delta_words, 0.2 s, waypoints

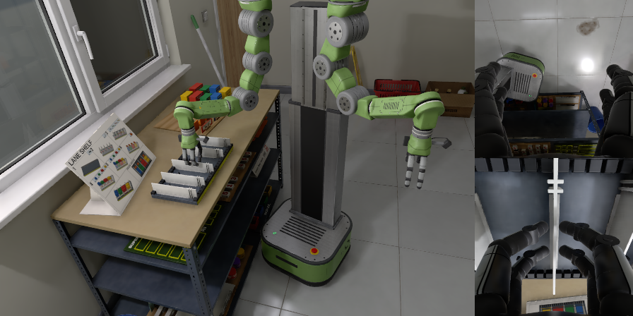R -289 884 1308, -1 100 -1, -30 -2 -95, 12, tips 19 -14 147, 18 14 147, -18 14 147, -18 -15 146. L 538 790 990, 0 100 0, -38 0 -93, 126, tips 18 74 147, 18 -74 147, -18 -74 147, -18 74 147. Base. Camera 957, -6 56 83, 99 10 0

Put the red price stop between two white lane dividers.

R left 10 up 21 away 9 ccw 8 tipleft 1 open 2t500500500i500500500m500501500r500500500 L right 0 cw 1 B500500500
